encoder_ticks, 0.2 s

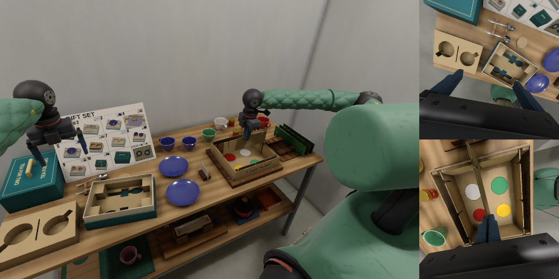R joints 96 58 -91 120 -86 91 -23, 666 -255 154, 0 0 -100, -100 9 0, 2. L joints 118 66 -106 101 -77 98 -146, 735 474 295, 0 0 -100, 0 -100 0, 110. Torso joints 572. Base. Camera 46 355 755, 68 -43 -59, -52 -85 2
3135,2704,1010,3409,1068,3085,1786,2,3395,2799,845,3198,1170,3159,392,110,572,0,0,2048

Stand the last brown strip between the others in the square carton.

3132,2704,1009,3409,1066,3084,1786,0,3395,2799,845,3198,1170,3159,392,110,572,0,0,2048
